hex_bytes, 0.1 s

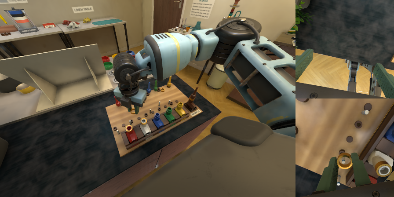R -64 362 257, -1 100 1, 93 1 -36, 25. L -375 201 39, 0 100 0, 88 0 48, 110. Base. Head -29 48. Camera 462, 0 74 67, 100 0 0

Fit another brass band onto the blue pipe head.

8248FC7AC800800800FFF800800800800800800000800800800800800
